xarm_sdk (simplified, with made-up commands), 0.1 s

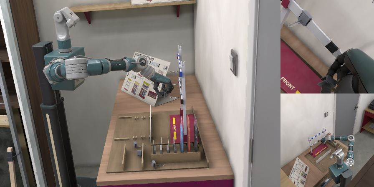R 648 -100 230, 12 -2 -99, 91 41 11, 2, tips 18 34 106, 18 57 107, 6 45 63, -10 43 56, -22 41 51. Base. Camera 1059 -1730 903, -30 88 -36, 95 29 -8
arm.set_servo_cartesian([647.6, -99.7, 230.2, 173.9, 3.7, 113.8])
arm.set_gripper_position(18)
arm.move_thumb(17.7, 34.2, 105.9)
arm.move_index(18.5, 57.3, 107.4)
arm.move_middle(6.5, 45.1, 62.6)
arm.move_ring(-9.9, 43.1, 55.7)
arm.move_little(-21.8, 41.3, 50.7)
base.move(0.0, 0.0, 0.0)

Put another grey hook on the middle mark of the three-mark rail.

arm.set_servo_cartesian([673.5, -66.3, 254.8, 175.8, 3.6, 106.1])
arm.set_gripper_position(0)
arm.move_thumb(17.5, 40.9, 102.8)
arm.move_index(19.1, 52.0, 104.0)
arm.move_middle(6.5, 44.8, 63.0)
arm.move_ring(-10.2, 42.5, 55.8)
arm.move_little(-21.2, 40.9, 51.1)
